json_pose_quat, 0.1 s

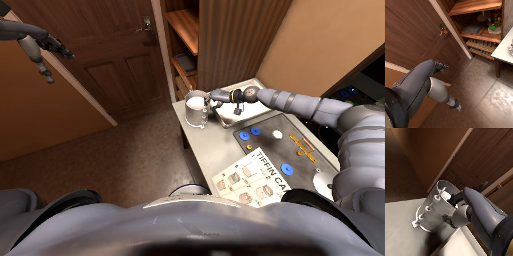R 565 -93 947, 13 33 -93, 43 83 35, 16, tips 15 31 124, 23 62 125, 7 62 125, -10 40 65, -22 39 60. L 480 401 1242, 0 0 -100, -100 0 0, 96, tips 15 12 123, 21 -106 124, 4 -106 125, -13 -107 122, -28 -104 102. Base. Camera 117 0 1485, 51 0 -86, 0 -100 0
{"right": {"position": [0.565, -0.093, 0.947], "rotation": [0.024, 0.231, 0.956, 0.180], "gripper": 0.016, "thumb": [0.015, 0.031, 0.124], "index": [0.023, 0.062, 0.125], "middle": [0.007, 0.062, 0.125], "ring": [-0.010, 0.040, 0.065], "little": [-0.022, 0.039, 0.060]}, "left": {"position": [0.480, 0.401, 1.242], "rotation": [0.000, 0.707, -0.707, 0.000], "gripper": 0.096, "thumb": [0.015, 0.012, 0.123], "index": [0.021, -0.106, 0.124], "middle": [0.004, -0.106, 0.125], "ring": [-0.013, -0.107, 0.122], "little": [-0.028, -0.104, 0.102]}, "base": [0.000, 0.000, 0.000]}

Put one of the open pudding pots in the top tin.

{"right": {"position": [0.565, -0.093, 0.961], "thumb": [0.015, 0.032, 0.123], "middle": [0.007, 0.063, 0.125], "ring": [-0.010, 0.041, 0.066], "little": [-0.021, 0.039, 0.060]}}
